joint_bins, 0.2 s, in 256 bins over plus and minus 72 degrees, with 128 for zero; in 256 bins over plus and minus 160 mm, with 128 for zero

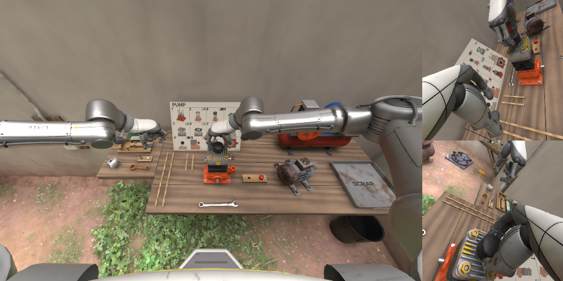R joints 70 50 -83 118 68 -42 12, 559 -30 253, -1 -2 -100, 26 97 -2, 39, tips 14 23 134, 26 78 135, 7 78 135, -11 44 63. L joints 65 80 -86 129 61 -32 24, 549 235 278, 0 0 -100, -61 79 0, 13, tips 16 -30 122, 18 -72 123, 7 -47 80, -11 -43 71. Torso joints 844. Base. Head 0 49. Camera 134 2 780, 66 0 -75, 0 -100 0

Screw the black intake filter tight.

116 124 135 135 92 105 179 61 128 128 128 128 128 128 128 128 128 128 128 127 128 128 128 128 128 128 128 34 128 128 128 128 128 128 128 128 128 128 128 128 128 128 128 128 128 128
